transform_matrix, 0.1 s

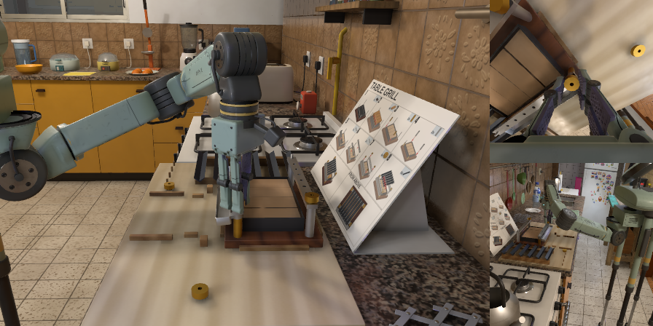R 640 -232 104, 0 0 -100, -78 -63 0, 23. Base. Camera 481 -860 401, 25 91 -34, 97 -26 1
matrix: 0.628 -0.778 -0.004 0.640 -0.778 -0.628 0.001 -0.232 -0.003 0.002 -1.000 0.104; gripper: 0.023
base: 0.000 0.000 0.000

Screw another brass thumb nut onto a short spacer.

matrix: 0.765 -0.644 -0.004 0.640 -0.644 -0.765 0.000 -0.232 -0.003 0.002 -1.000 0.105; gripper: 0.038
